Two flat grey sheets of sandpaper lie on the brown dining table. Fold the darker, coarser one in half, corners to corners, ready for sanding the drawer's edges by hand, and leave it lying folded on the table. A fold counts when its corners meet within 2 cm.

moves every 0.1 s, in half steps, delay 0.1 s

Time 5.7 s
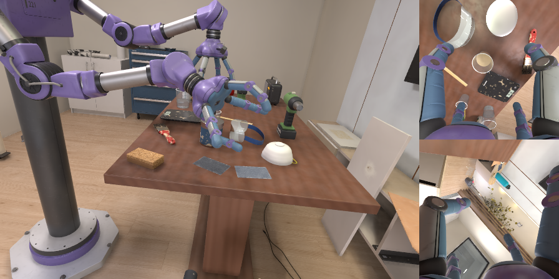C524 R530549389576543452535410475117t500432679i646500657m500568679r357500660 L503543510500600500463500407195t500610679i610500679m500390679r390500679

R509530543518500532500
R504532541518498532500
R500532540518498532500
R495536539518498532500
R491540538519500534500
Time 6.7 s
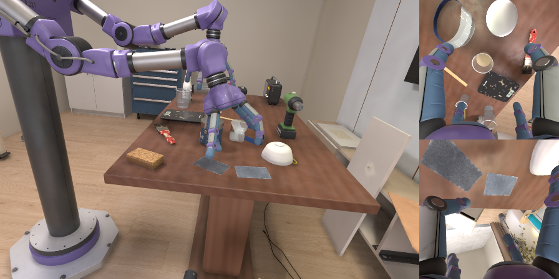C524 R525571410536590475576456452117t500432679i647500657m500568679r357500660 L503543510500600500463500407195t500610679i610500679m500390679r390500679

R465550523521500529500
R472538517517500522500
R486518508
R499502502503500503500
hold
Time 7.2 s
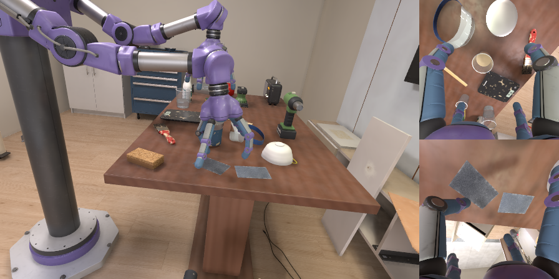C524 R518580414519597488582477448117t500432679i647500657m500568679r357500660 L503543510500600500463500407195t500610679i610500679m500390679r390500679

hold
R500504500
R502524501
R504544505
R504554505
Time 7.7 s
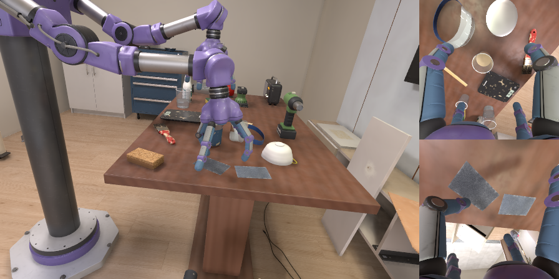C524 R519583415519597488582478448117t500432679i647500657m500568679r357500660 L503543510500600500463500407195t500610679i610500679m500390679r390500679

R503548503
R500534500
R500516500
R500508500
R500508500
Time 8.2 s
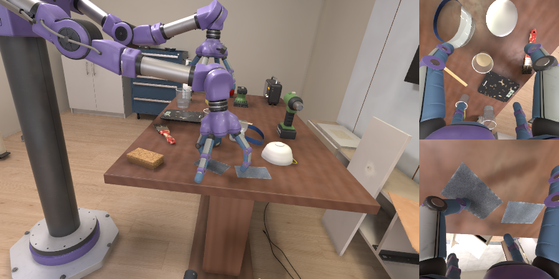C524 R519592415519597488582478448117t500432679i647500657m500568679r357500660 L503543510500600500463500407195t500610679i610500679m500390679r390500679

Rt500499500
hold
R500508500
Rt500498501
hold
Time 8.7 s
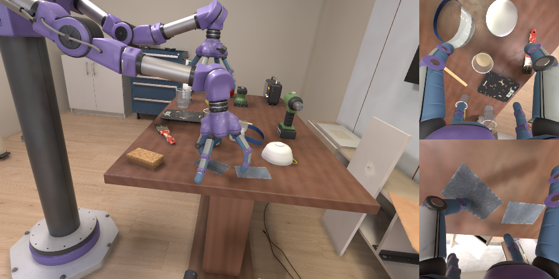C524 R519592415518598488582478448116t500432678i647500657m500568679r357500660 L503543510500600500463500407195t500610679i610500679m500390679r390500679

hold
hold
R492508494t500497501
R482508489
R473508481
R469508480t500496500
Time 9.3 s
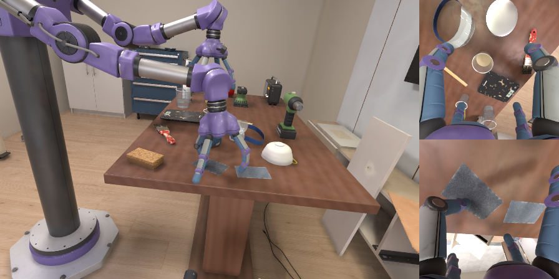C524 R517592414518598489582478447116t500433679i647500657m500568679r357500660 L503543510500600500463500407195t500610679i610500679m500390679r390500679

R471508480
R476508482t500496500
R484508488
Rt500496501
hold
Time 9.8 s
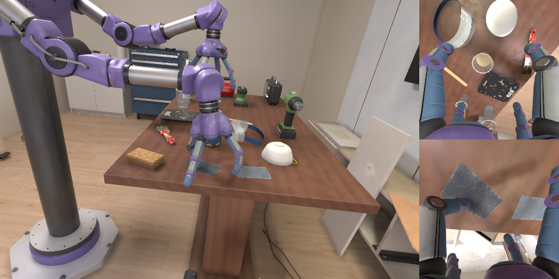C524 R512592411519598489582478447117t500432679i647500657m500568679r357500660 L503543510500600500463500407195t500610679i610500679m500390679r390500679

hold
R493480504501500504500
R488456510505500509500
R484444522508498514500t500500499
R473454533510498520500t500502499
R465466544513500521500t500503500
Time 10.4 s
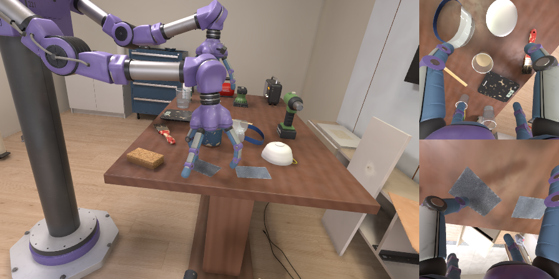C524 R509585413513599492583485447120t500428679i647500657m500568679r357500660 L503543510500600500463500407195t500610679i610500679m500390679r390500679

R462480547512500519500t500502500
R473492529508500512500
hold
R498500501
hold
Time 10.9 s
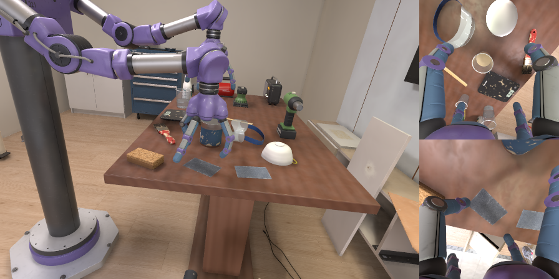C524 R502580422501600500584499446118t500431679i647500657m500568679r357500660 L503543510500600500463500407195t500610679i610500679m500390679r390500679

hold
R499516502
R495534506
R495544506500498500500
R497544503
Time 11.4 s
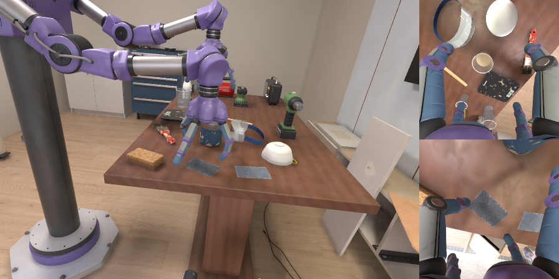C524 R502584422500600500584500446117t500431679i647500657m500568679r357500660 L503543510500600500463500407195t500610679i610500679m500390679r390500679

R499542502
R499540502
R501530502500500500500
R500518500
R500510500
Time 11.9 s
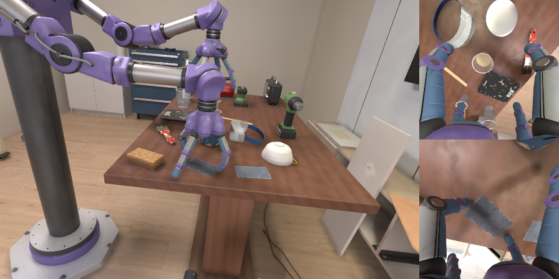C524 R501594423500600500585500447118t500431679i647500657m500568679r357500660 L503543510500600500463500407195t500610679i610500679m500390679r390500679

R500508500
R500506500
Rm500501500
Rm500502500
hold
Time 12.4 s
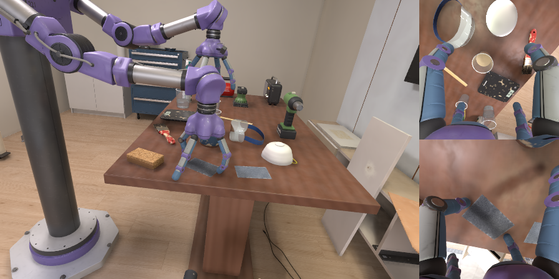C524 R502596423501600500585499447117t500431679i647500657m500567679r357500660 L503543510500600500463500407195t500610679i610500679m500390679r390500679

hold
hold
R499506498
Rm501503501
R498508501
R498508501
Rm501504501
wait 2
Rt500512500m500489500r497500497
Rm500488500
Rt500512500
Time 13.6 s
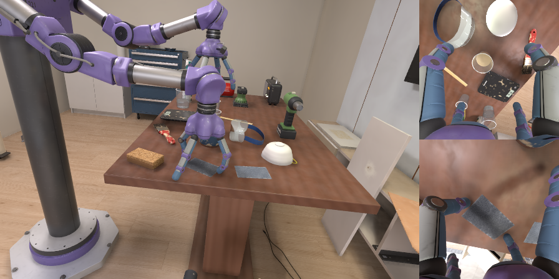C524 R502596423501600500585499447115t500432679i647500657m500567679r357500660 L503543510500600500463500407195t500610679i610500679m500390679r390500679

Rt500505499i499500501m500493499r497500497
Rt500515496i493500506m500479495r500500499
Rt500524493m500467490r503500503
R498508499t500523494i492500506m500468490r506500505
Rt500513497i492500506m500483495r506500505
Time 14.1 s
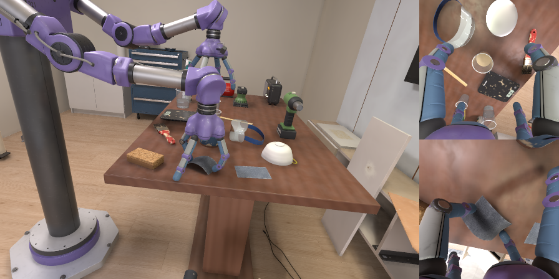C524 R501596423500600500585500447072t500453676i642500661m500544675r361500664 L503543510500600500463500407195t500610679i610500679m500390679r390500679

Rt500504502i492500506m500497502r507500505
R500502500t500499503i492500505m500505505r506500504
Rt500497504i492500505m500506505r505500503
Rt500498503i492500505r504500503
Ri492500504m500503502r502500501
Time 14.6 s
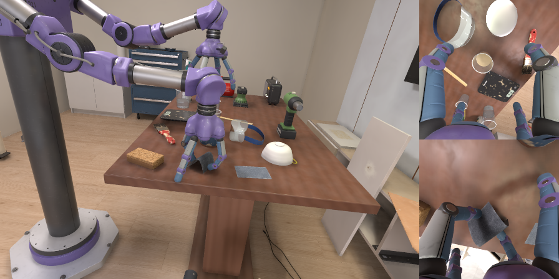C524 R501597423500600500585500447050t500464675i630500669m500534675r370500670 L503543510500600500463500407195t500610679i610500679m500390679r390500679

Rt500498502i497500502r499500499
Ri504500498m500500501r493500495
R498502501t500505499i507500496m500490497r488500492
R498496501t500513495i503500498m500478491r490500493
R498494501t500520491i496500502m500471485r498500499
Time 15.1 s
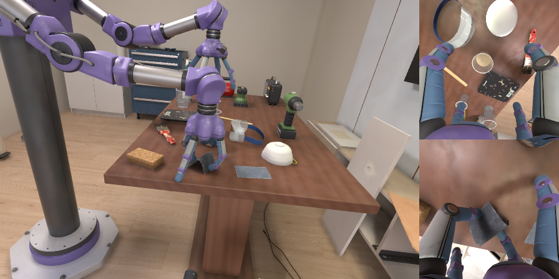C524 R501596423500600500585500447051t500465677i628500671m500535677r368500669 L503543510500600500463500407195t500610679i610500679m500390679r390500679

R500496500t500517492i492500505m500476487r503500502
Rt500511495i492500505m500486493r505500503
Rt500506498i492500504m500494499r504500503
Rt500505500i495500502m500496501
Rt500507499m500494500
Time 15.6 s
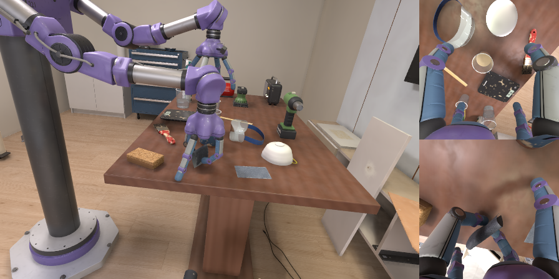C524 R501595423500600500585500447001t500486669i619500676m500506664r373500672 L503543510500600500463500407195t500610679i610500679m500390679r390500679

Rt500510498i498500501m500491498r499500499
Rt500512496m500488496
Rt500514495m500486495
Rt500517493m500483492r503500501
Rt500519491m500481490r504500502
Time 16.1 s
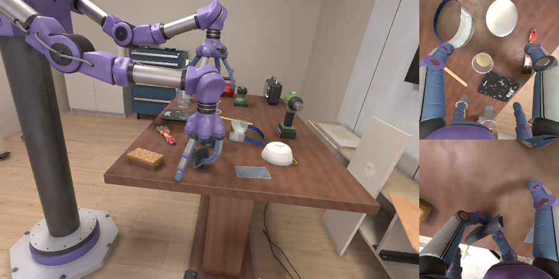C524 R501595423500600500585500447000t500487675i616500677m500505670r371500671 L503543510500600500463500407195t500610679i610500679m500390679r390500679

Rt500520489m500479487r505500503
Rt500521487m500477485r506500503
hold
Rt500521486m500476483
Rr503500501
